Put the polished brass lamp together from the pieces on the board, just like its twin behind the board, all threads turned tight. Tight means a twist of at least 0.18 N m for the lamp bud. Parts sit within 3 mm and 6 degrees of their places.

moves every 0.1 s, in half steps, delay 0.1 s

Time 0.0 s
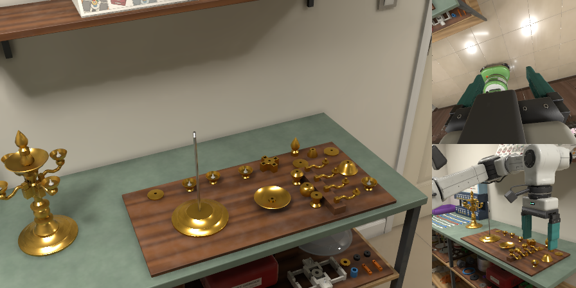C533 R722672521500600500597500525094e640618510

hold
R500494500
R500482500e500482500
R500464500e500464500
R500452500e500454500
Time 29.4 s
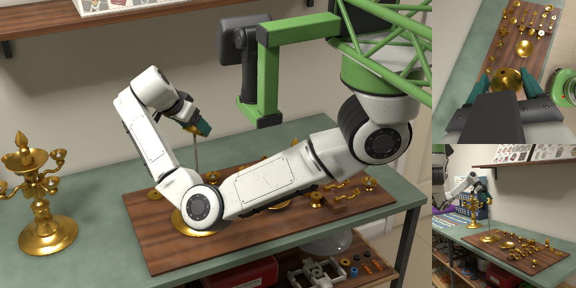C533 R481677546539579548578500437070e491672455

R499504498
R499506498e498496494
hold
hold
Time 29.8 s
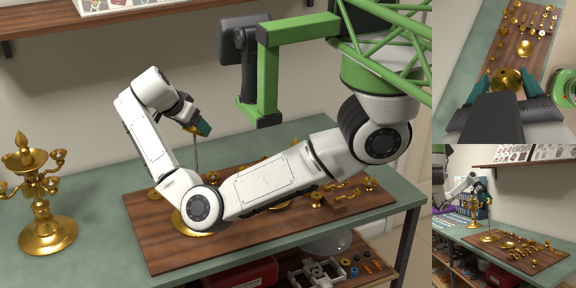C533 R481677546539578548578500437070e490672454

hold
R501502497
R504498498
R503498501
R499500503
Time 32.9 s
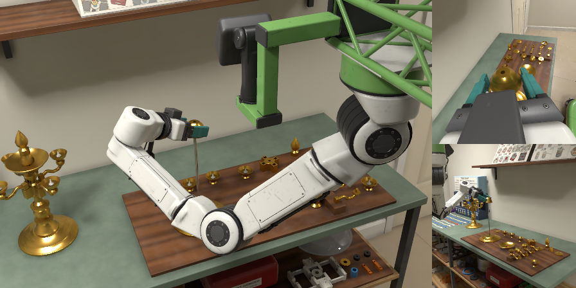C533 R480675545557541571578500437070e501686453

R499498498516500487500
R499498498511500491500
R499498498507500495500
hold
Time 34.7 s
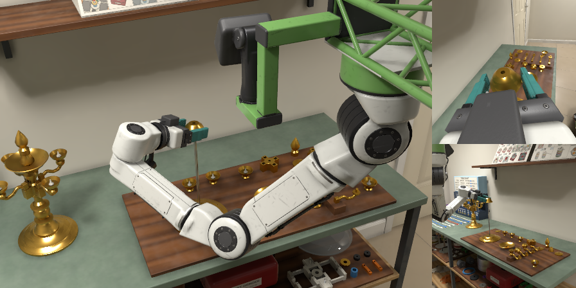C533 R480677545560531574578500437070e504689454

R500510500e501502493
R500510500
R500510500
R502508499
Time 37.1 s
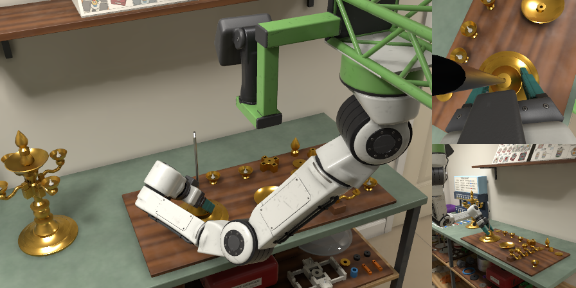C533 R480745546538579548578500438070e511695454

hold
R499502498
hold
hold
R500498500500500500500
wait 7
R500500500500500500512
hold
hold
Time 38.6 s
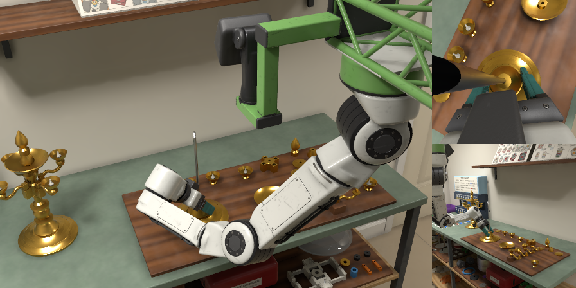C533 R481746546538579548578501438070e511696454

hold
hold
hold
R498498494
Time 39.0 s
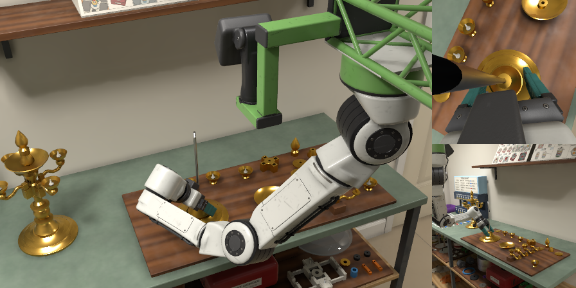C533 R480746546538579548578500438082e511696454

R484494477
R466492456497498499500
R453488439
R449486441500498500500
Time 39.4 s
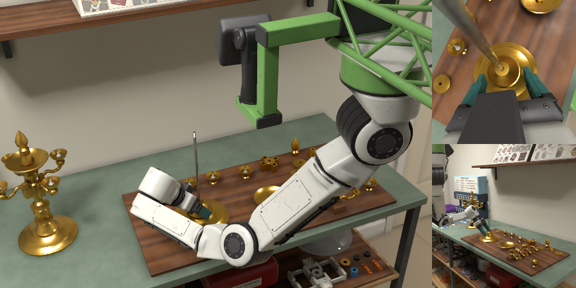C533 R474745538538579548579500438082e510694451

R454480467500490500500
R458474504500478500500
R456466545500460500500
R448462574500442500500
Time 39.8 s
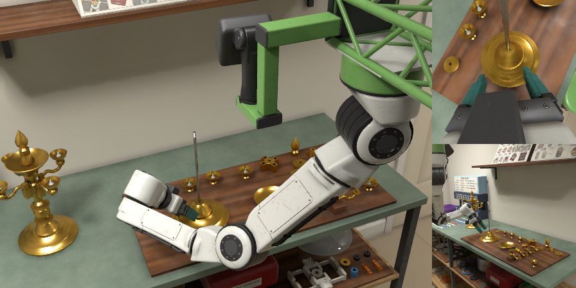C533 R464739537530579554588500452082e508693450

R445472586500432500500e496496528
R443486591501428502500e495494535
R439498593501426502500e493492546
R443506591501430502500
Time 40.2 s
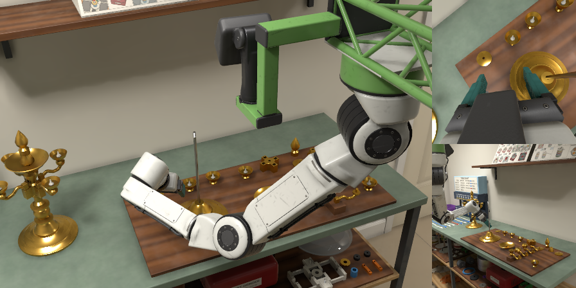C533 R452736556500579561600499501082e506691458

R452512577501442502500
R464512559501454502500
R479508537500470500500
R489502520501484502500
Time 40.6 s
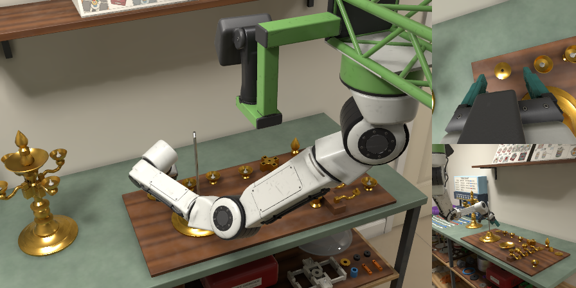C533 R444738569480579558594499534082e505688468

R494502507
hold
hold
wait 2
R494520511500500500482
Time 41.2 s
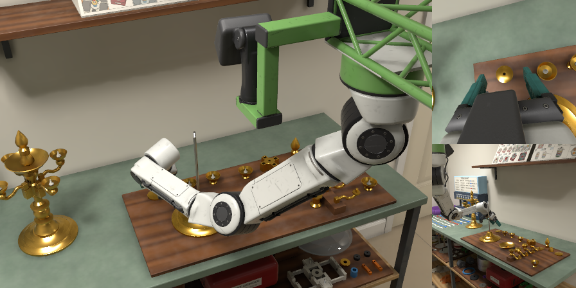C533 R443739570477579557593500536082e505688469

R489542520
R488558522
R488560518500500500500
R493550509
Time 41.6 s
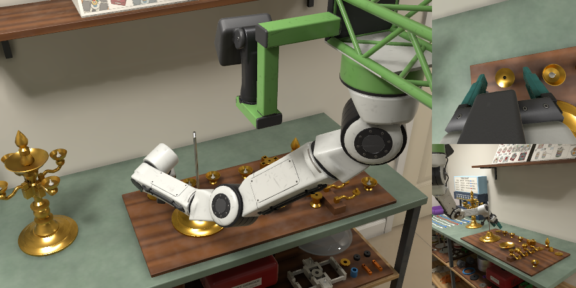C533 R441748574478579557593500536072e505684478

R499532503
R500514500
hold
hold
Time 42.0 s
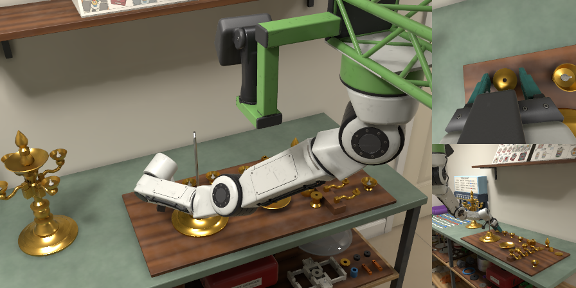C533 R441754574478579557593500536064e505684480

hold
R500500500500500500460
R500500500500500500460
R500500500500500500460
hold
R500498500500500500460
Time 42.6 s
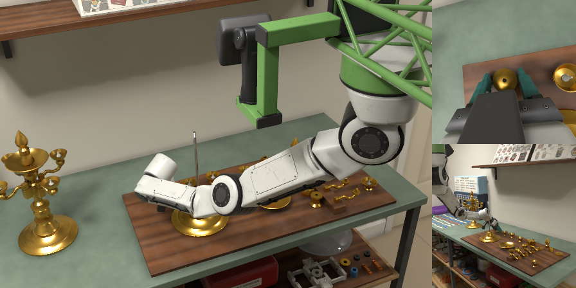C533 R441754575478579557593500536053e505683481

R500498500500500500490
R500490500500500500490
R502478499500500500490
R505454496500498500500
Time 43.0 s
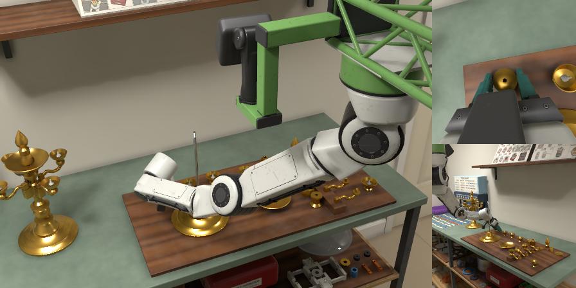C533 R441752575478579557593500536052e505684479

R511424491500496500500
R518398486500494500500e492512445
R525388481499490498500
R526384478499490498500
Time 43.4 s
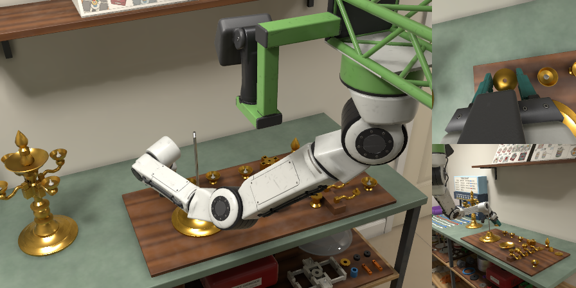C533 R444733572475579556591500541052e504687469

R527382478500490500500
R529382477500488500500
R533384475500486500500e485490480
R535386470500484500500e482484484
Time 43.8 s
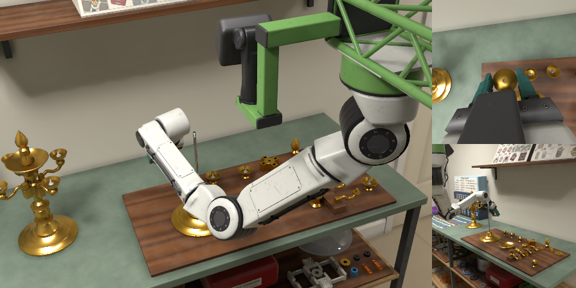C533 R450709567470579553587500549052e502686463

R541388468499484498500e482482488
R545392464499482498500e484482494
R553396460500480500500e483482496
R559404454500476500500
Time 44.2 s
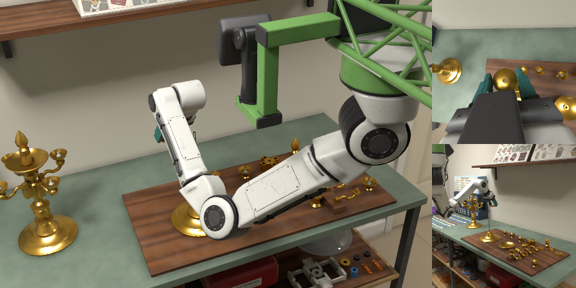C533 R460686559463579549580500560052e499683461

R564414447500474500500
R564432447499472498500
R560458451499474498500
R547480463500480500500
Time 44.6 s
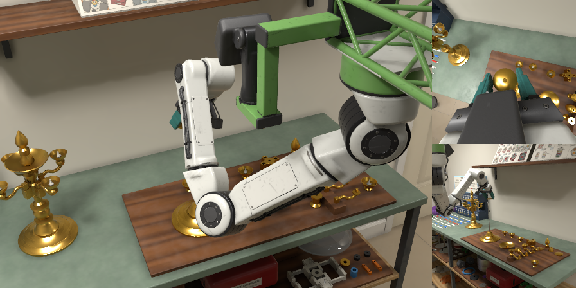C533 R473672548454579541567499574052e498682462

R530494479498488501500
R515500489
hold
hold
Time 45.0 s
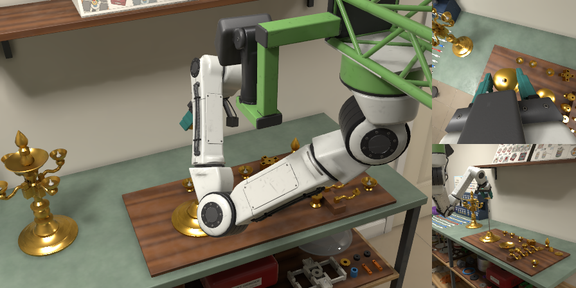C533 R477672545452579538563500578052e498682462

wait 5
R502500499
R500506500
R500510500
R500510500
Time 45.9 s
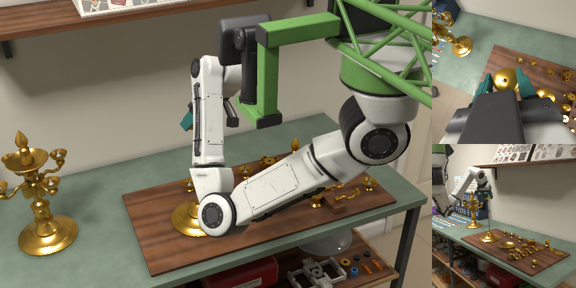C533 R477673545452579538563500578052e499683462

R500510500
R500510500
R500510500
R499510498e503504492
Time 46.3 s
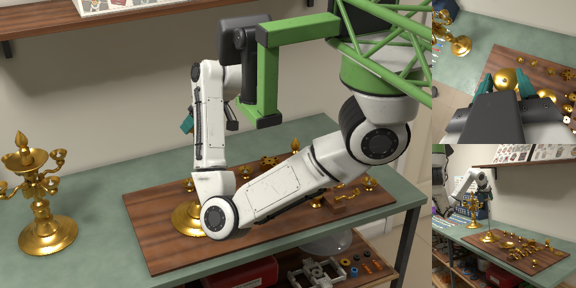C533 R477675545452579538563500578052e500685461

R499510498e502504490
R500510500e504506494
R503510501e505508496
R502512499
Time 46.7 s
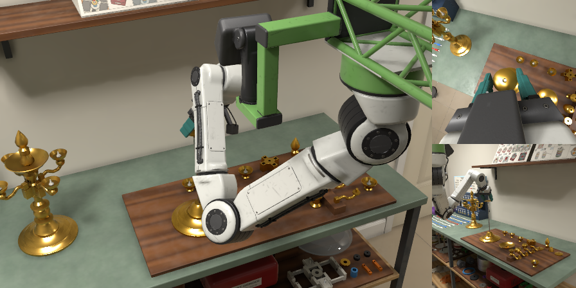C533 R477677545452579538563500578052e501686460

R502510499
R500510500
R500510500
R500510500
